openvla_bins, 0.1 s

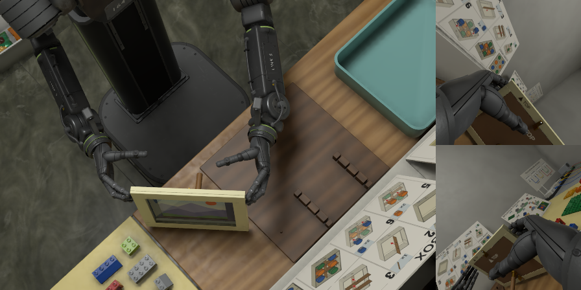R -178 63 1366, 94 18 -28, -30 85 -43, 81, tips 13 -11 103, 18 89 104, 3 88 106, -10 90 102, -24 87 86. L 35 74 1335, -80 53 -28, -60 -69 41, 81, tips 13 10 103, 18 -90 104, 3 -90 106, -11 -90 102, -24 -88 86. Base. Camera 1457, -10 -34 -94

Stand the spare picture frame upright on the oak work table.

128 129 131 127 127 128 228 128 128 128 128 128 128 129 129 128 128 128 128 128 128 128 128 129 131 127 128 128 230 128 128 128 128 128 128 128 128 128 128 128 128 128 128 128 128 128 128
